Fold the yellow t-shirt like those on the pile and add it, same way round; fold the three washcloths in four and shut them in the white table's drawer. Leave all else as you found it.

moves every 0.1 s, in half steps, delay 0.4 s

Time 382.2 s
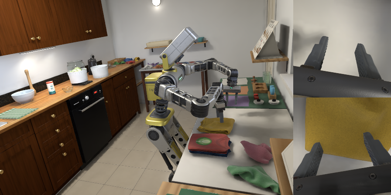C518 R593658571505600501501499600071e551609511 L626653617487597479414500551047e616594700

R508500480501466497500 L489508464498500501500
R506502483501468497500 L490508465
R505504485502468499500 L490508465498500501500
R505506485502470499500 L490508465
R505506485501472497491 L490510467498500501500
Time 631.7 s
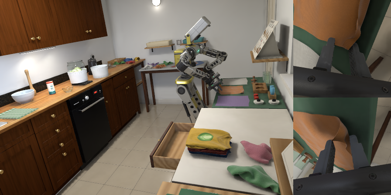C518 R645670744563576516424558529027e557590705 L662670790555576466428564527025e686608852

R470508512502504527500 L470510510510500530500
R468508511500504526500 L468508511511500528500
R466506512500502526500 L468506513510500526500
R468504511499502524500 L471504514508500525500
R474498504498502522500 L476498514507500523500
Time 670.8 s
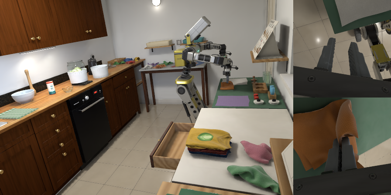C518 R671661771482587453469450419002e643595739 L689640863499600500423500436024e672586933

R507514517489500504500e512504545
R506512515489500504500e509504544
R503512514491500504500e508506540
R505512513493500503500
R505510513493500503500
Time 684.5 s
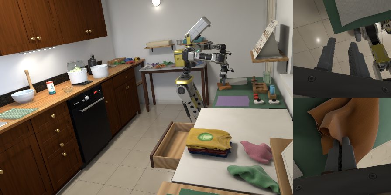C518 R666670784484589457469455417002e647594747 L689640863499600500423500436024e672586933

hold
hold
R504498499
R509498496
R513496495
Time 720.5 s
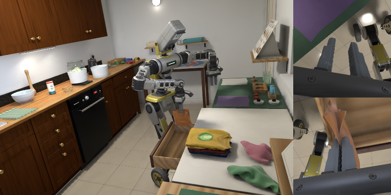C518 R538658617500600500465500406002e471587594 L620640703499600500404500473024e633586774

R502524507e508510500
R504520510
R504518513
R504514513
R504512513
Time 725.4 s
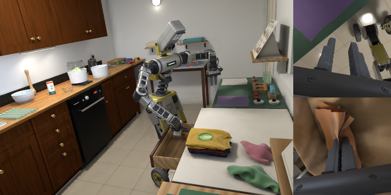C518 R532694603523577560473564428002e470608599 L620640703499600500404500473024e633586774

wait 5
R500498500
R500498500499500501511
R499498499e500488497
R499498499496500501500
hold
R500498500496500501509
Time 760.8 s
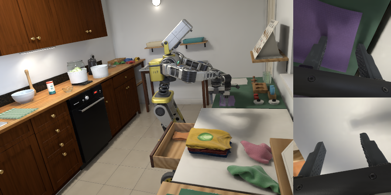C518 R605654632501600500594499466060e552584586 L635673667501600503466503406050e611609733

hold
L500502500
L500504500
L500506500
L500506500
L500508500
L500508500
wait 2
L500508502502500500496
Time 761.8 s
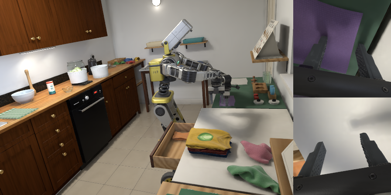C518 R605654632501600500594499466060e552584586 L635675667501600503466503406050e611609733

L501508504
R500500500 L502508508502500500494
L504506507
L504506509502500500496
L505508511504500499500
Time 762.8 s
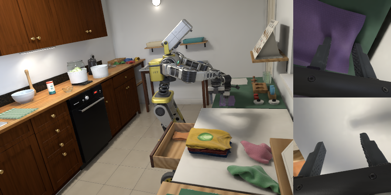C518 R605654632501600500594499466060e551584586 L635675668501600503466504406032e611609733

L506508515
L506508515506498499494
L506508515508498498500
L506508515508500498495
L506508515
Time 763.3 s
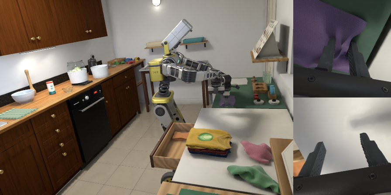C518 R605654632501600500594499466060e551584586 L635675668502600505465505406023e611609734

L506508517504498499493
L507508519502498500493
L506508515502500500495
L505508511502500500495
L502508508502500500495
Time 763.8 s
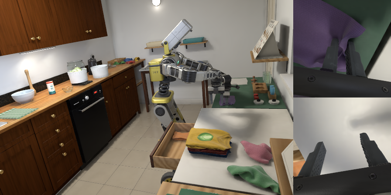C518 R605654632501600500594499466060e551584586 L636675670503600507465508407010e611609733

hold
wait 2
L505502511500498502500
L506496515497498503500
L506488515495500503500
L503484512495500503500
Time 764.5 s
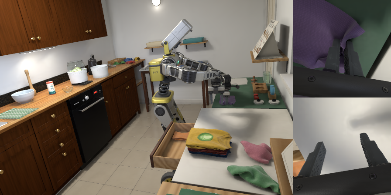C518 R605654632501600500594499466060e552584586 L636675671503600507465508406009e612609735

L505482511495500503500
L505482513495498503500
L506480517494498501500
L506480517496500501500
L507476521496500501500
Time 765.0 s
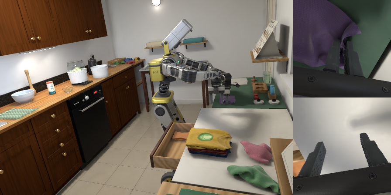C518 R605654632501600500594499466060e552584586 L637673674501600505466505406009e614609740

L508474523
L508474525497500503500
L508474525497500503500
L511474528491500504500
L512474532485500506500
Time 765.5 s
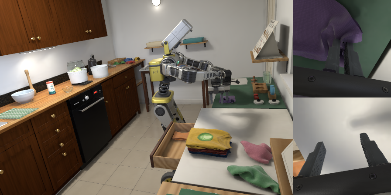C518 R605654632501600500594499466060e551584586 L639667679500600499467499406009e616608748

L512474534479500507500
L512476534479500507500
L512486534479500507500
L510494533477500508500
L509502529477500508500
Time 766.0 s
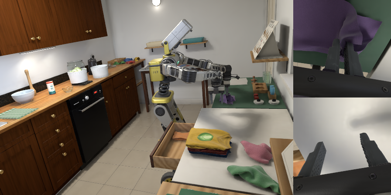C518 R605654632501600500594499466060e551584586 L642659686496600492467491406009e618607758

L508510527477500508500
L508516525479500507500
L510518524479500507500
L510518524479500507500
L508518525479500507500
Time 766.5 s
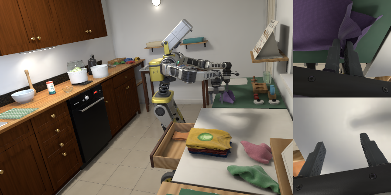C518 R605654632501600500594499466060e551584586 L645656695490595471468469410009e616609774

L508518523481500507500
L508518523483500506500e489508521
L507516521485500506500
L507516521485500506500
L507516519487500505500
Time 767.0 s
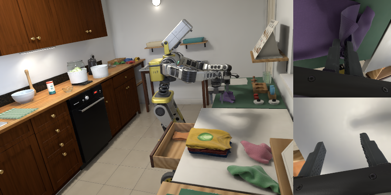C518 R605654632501600500594499466060e551584586 L647661702483586453471450419009e611615783

L507516519486500503500
L506514517488500503500
L504514516491500504500
L503512512491500504500
L503512512491500504500
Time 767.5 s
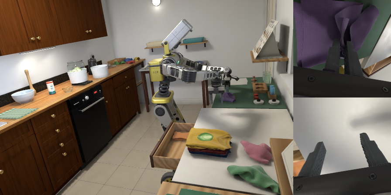C518 R605654632501600500594499466060e551584586 L649665708478577441474437427009e607618788

L505510511492500502500
L505510511494500501500
L501506506496500501500
L500502502
hold
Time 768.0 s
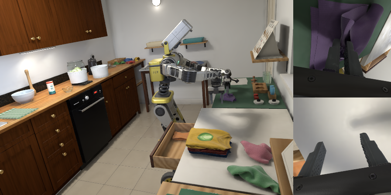C518 R605654632501600500594499466060e551584586 L651669712475570433477429434009e605620789

hold
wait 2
L500498500502500500500
L500496500504500499510
L498496500506500499504
L498498500506500499500
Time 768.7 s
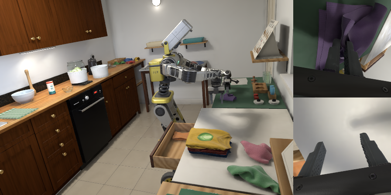C518 R605654632501600500594499466060e551584586 L651670713475568431477426436009e604621788

L500498500506500499500
L500498500505500497513
L500498500507500496500
L500500502507500496500
L501500506513500495500
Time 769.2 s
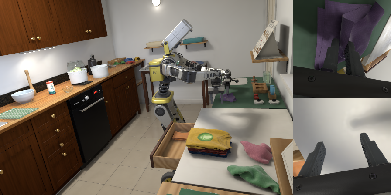C518 R605654632501600500594499466060e551584586 L651669713476571434477429433013e605620789

L503502512519500493500
L507502521523500492500
L510504526525500492500
L511504530527500492500
L510506533529500491500
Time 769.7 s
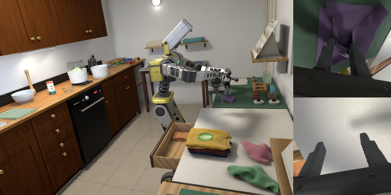C518 R605654632501600500594499466060e551584586 L651669714479578441474437427026e605619790

L512506534529500491500
L513506536529500491500
L509502531529500491500
L508496525527502492500
L508480515525502492500
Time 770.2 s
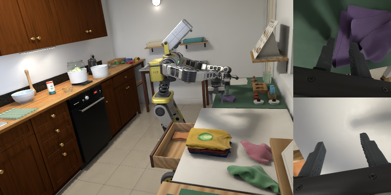C518 R605654632501600500594499466060e551584586 L654670722486591462469459414026e608614791

L506462507520500491500
L502458500517500494500
L501464494514500497500e516476488
L497470480510500498500
L491472469506500499509
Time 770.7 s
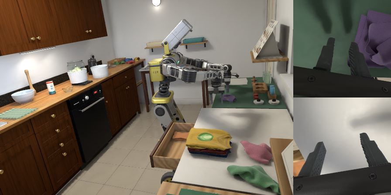C518 R605654632501600500594499466060e551584586 L657668728494599485466484407026e611610789

L486476460506500499500
L485480454506500499500
L484482448504500499500
L483484445503500497505
L482486441504500499500
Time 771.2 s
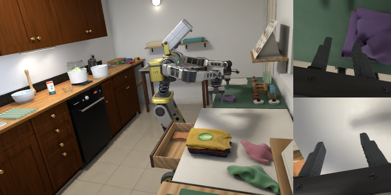C518 R605654632501600500594499466060e551584586 L656659724498600495466495406035e614605786

L482488443504500499500
L490492465
L495498489
hold
hold
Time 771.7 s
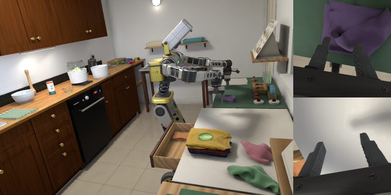C518 R605654632501600500594499466060e551584586 L651654709499600500466499406040e618604774

L504502491500504500500
L510502481498508500500
L512502472498512500500
L513504468498512500500
L516510463498514500500
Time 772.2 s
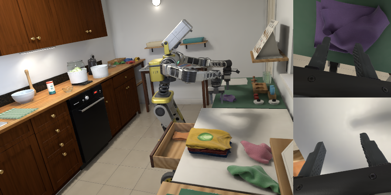C518 R605654632501600500594499466060e551584586 L650654706500600500466500406040e618604771

L517514461498518500509
L517520461496522501500
L517524461496522501510
L518530463498520500500
L515534468498518499500
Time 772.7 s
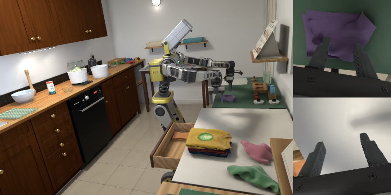C518 R605654632501600500594499466060e551584585 L653656697499600499455498411040e619604762

L510540475498516499500
L508542484500512500500
L504538491
L501532498500502498500
L500526500
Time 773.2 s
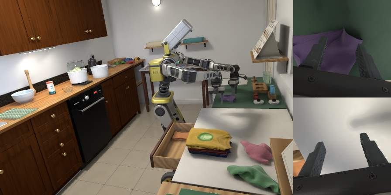C518 R605654632501600500594499466060e551584586 L658663688498600497439496421050e618604750

L500522500
hold
L500504500
hold
hold
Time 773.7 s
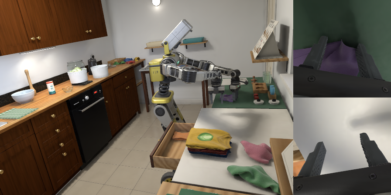C518 R605654632501600500594499466060e551584586 L658672686498600497435496424050e616607744

hold
L498504500
hold
L500506500
hold
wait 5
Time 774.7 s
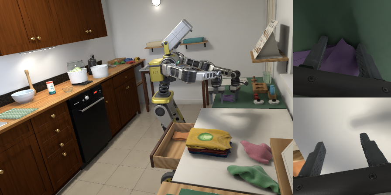C518 R605654632501600500594499466060e551584586 L658674686498600497436496424050e615608744

L499500496500500500493
L498502492500500500486
L500502492
L500500492500500500493
L500498490
L500498490500500500494
L499500494
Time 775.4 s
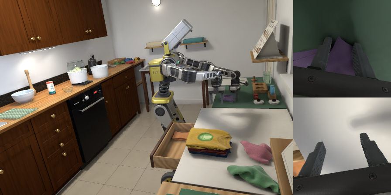C518 R605654632501600500594499466060e551584586 L658674685498600497435496424036e615608743

L497500495500500500495
L497500495
L497500495500500500495
L497500497
L495500497500500500487
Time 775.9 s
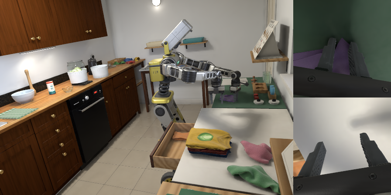C518 R605654632501600500594499466060e551584586 L658674683498600497436496424017e614608740

L495500497
L497500497
hold
hold
hold
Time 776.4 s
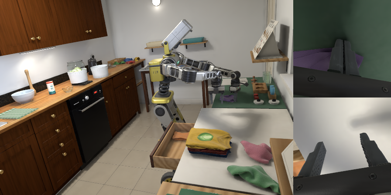C518 R605654632501600500594499466060e551584586 L657674682498600497436496424001e614608740

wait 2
L500496502
L499490502500498500500
L497486505500496500500
L498482507500494500500
L498478511500492502500
L499476513499492502500
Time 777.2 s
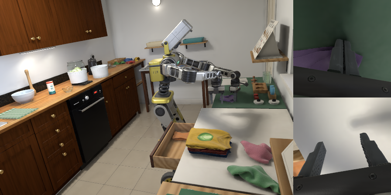C518 R605654632501600500594499466060e551584586 L657673682498600497436496424001e614608740

L499476515495492503500
L498478517495490503500
L497482515495490503500
L499484513497492503500
L499488513497494503500
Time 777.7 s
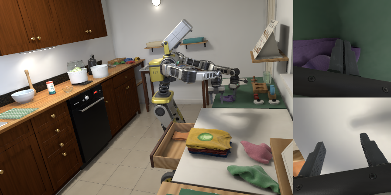C518 R605654632501600500594499466060e551584586 L656668684497600496440495420001e616607744

L500490510
L499496506499498502500
hold
hold
L500500502500496500500
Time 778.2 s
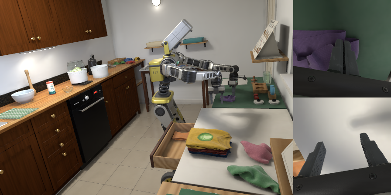C518 R605654632501600500594499466060e551584586 L656663688495600491447490416001e617607751

L501498506502492500500
L502496508502490500500
L502496508500490500500
L502498510500488500500
L502498510502486500500
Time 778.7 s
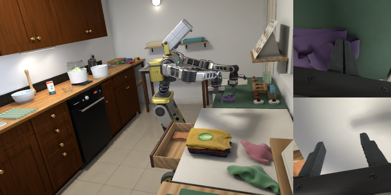C518 R605654632501600500594499466060e551584586 L656663689494599491449490415001e617607753

L503496512502486500500
L503496514502484500500e502494516
L503498514500482500500
L503498514500480500500
L504498516502478500500
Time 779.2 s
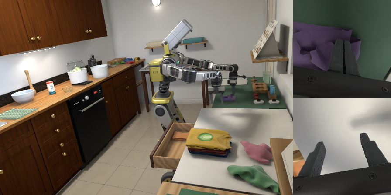C518 R605654632501600500594499466060e551584586 L656662691496600492459491409001e618607755

L502498518502478500500
L502498518502476500500
L505500519502474500500
L505502519504474499500
L505502519504472501500
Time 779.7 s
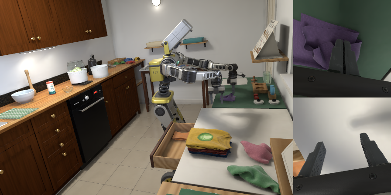C518 R605654632501600500594499466060e551584586 L657661695498600492476492403001e618607759

L505502519504472501500
L507506519504474501500
L505508519504474501500
L504508518506474501500
L504508518504476499500
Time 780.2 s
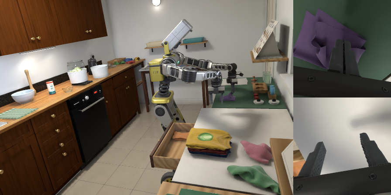C518 R605654632501600500594499466060e551584586 L659661700500600495501495400001e618608762

L504508516504476499500
L504508516502478501500
L505508511502480501500
L505508511502482500500
L502508510500484500500
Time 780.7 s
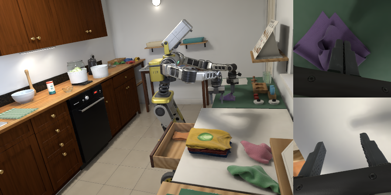C518 R605654632501600500594499466060e551584586 L660663706500600499525499403001e617609764

L502508510500484500500
L502510510500486500500
L502510508500488500500
L501508506500488500500e499498506
L501506504500490500500
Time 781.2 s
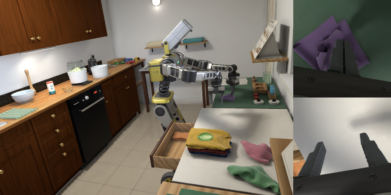C518 R605654632501600500594499466060e551584586 L661666709500600500542500409001e617610765

L501504504500492500500
L501504504500494500500
hold
hold
hold
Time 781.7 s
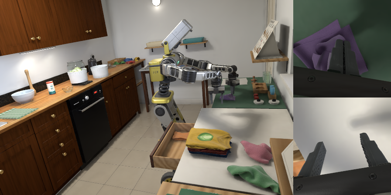C518 R605654632501600500594499466060e551584586 L661668710500600500551501414001e616611766

L504502501500498500500
L507504504
L507502504500496498500
L507502504
L507504504500496500500
L505504505500496500500
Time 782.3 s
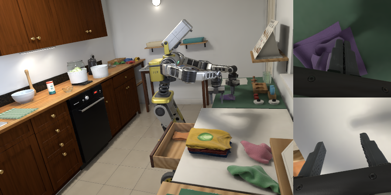C518 R605654632501600500594499466060e551584586 L662668711500600500554501416001e616611766

L505502503500496500500
L505504505500496500500
L505502503500496500500
L502502501500496500512
hold
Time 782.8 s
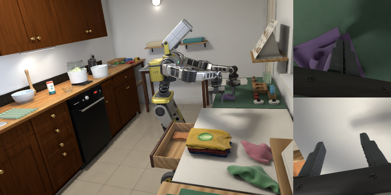C518 R605654632501600500594499466060e551584586 L664669712500600500557500417001e616611766

hold
hold
L500500502
hold
L500502502500500500503
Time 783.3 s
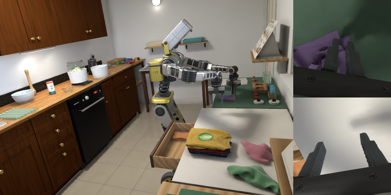C518 R605654632501600500594499466060e551584586 L665670713500600500559500419012e616611766

L503500505
L506498509
L512496514
L512492516
L505482513
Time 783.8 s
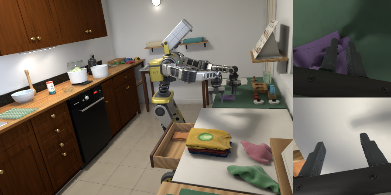C518 R605654632501600500594499466060e551584586 L665670713500600500559500419015e616611766

L496470509500500500513
L491462506
L489460507
L487470505
L482480504
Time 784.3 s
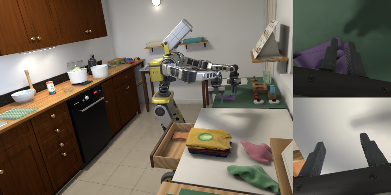C518 R605654632501600500594499466060e551584586 L667668716500600500559500419015e616610768

L480486501
L475488498
L472490494
L472494494500500500509
L471496492
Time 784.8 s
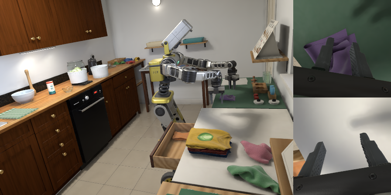C518 R605654632501600500594499466060e551584586 L663659718501600500559500419028e617608773

L469496491e498500509
L469496491
L471498492
L480500494
L493500498500500500503
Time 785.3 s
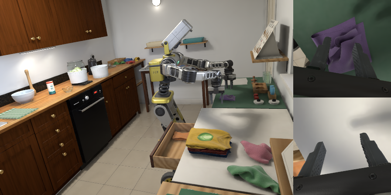C518 R605654632501600500594499466060e551584586 L655657716501600500559499419037e615609776

hold
hold
hold
hold
hold
